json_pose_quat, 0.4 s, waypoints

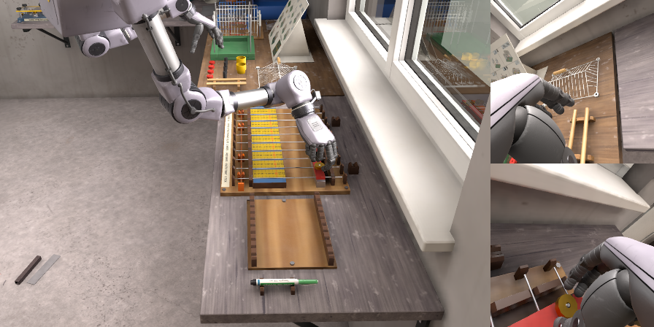R 485 -302 56, 1 -1 -100, 10 -100 1, 34, tips 15 22 124, 23 71 125, 5 72 126, -11 41 64, -27 37 59. L 487 386 190, 0 0 -100, -100 0 0, 96, tips 15 12 123, 26 -105 124, 5 -106 125, -16 -106 122, -40 -102 103. Base. Camera -245 -1141 743, 43 73 -53, 86 -51 -1
{"right": {"position": [0.485, -0.302, 0.056], "rotation": [0.003, 0.999, 0.049, 0.006], "gripper": 0.034, "thumb": [0.015, 0.022, 0.124], "index": [0.023, 0.071, 0.125], "middle": [0.005, 0.072, 0.126], "ring": [-0.011, 0.041, 0.064], "little": [-0.027, 0.037, 0.059]}, "left": {"position": [0.487, 0.386, 0.190], "rotation": [0.000, -0.706, 0.708, 0.001], "gripper": 0.096, "thumb": [0.015, 0.012, 0.123], "index": [0.026, -0.105, 0.124], "middle": [0.005, -0.106, 0.125], "ring": [-0.016, -0.106, 0.122], "little": [-0.040, -0.102, 0.103]}, "base": [0.000, 0.000, 0.000]}

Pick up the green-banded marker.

{"right": {"position": [0.485, -0.302, 0.069], "rotation": [0.003, 0.999, 0.050, 0.006], "thumb": [0.015, 0.023, 0.124], "index": [0.022, 0.071, 0.125], "middle": [0.005, 0.071, 0.126], "ring": [-0.012, 0.040, 0.066]}}
